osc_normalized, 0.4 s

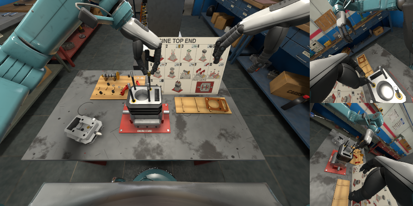R 432 -215 328, 0 0 -100, 50 87 1, 72, tips 15 3 125, 21 90 126, 4 90 126. L 463 20 278, -16 0 -99, -9 100 1, 1, tips 16 -35 125, 16 -57 126, 6 -45 63. Base. Head 0 55. Camera 181 0 495, 57 0 -82, 0 -100 0

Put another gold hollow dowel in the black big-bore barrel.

[0.000, 0.000, 0.000, 0.000, 0.000, 0.000, -0.49, 0.000, 0.000, 0.000, 0.000, 0.000, 0.000, 0.000, 0.000, 0.000, 0.000, -0.001, -0.278, 0.000, 0.000, 0.000, 1.00, 0.000, 0.000, 0.000, 0.000, 0.000, 0.000, 0.000, 0.000, 0.000, 0.000, 0.000, 0.000, 0.000, 0.000]
